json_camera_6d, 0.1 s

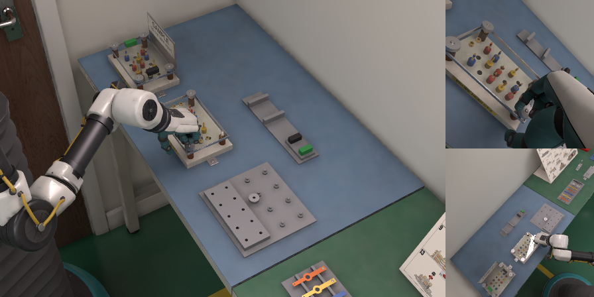R -103 -9 1476, 0 67 74, 76 -48 44, 18, tips 15 23 124, 17 68 125, 6 44 74, -10 40 66, -21 39 60. Base. Camera 1145, -1 -68 -74
{"arm": {"position": [-0.103, -0.009, 1.476], "rotation": [-0.652, -0.563, 0.508, 0.759, -0.482, 0.438], "gripper": 0.018, "thumb": [0.015, 0.023, 0.124], "index": [0.017, 0.068, 0.125], "middle": [0.006, 0.044, 0.074], "ring": [-0.010, 0.040, 0.066], "little": [-0.021, 0.039, 0.060]}, "base": [0.000, 0.000, 0.000]}

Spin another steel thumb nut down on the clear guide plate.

{"arm": {"position": [-0.093, -0.007, 1.473], "rotation": [-0.648, -0.560, 0.516, 0.762, -0.482, 0.434], "gripper": 0.023, "thumb": [0.015, 0.023, 0.124], "index": [0.014, 0.079, 0.126], "middle": [0.006, 0.044, 0.075], "ring": [-0.010, 0.040, 0.066], "little": [-0.021, 0.039, 0.059]}, "base": [0.000, 0.000, 0.000]}
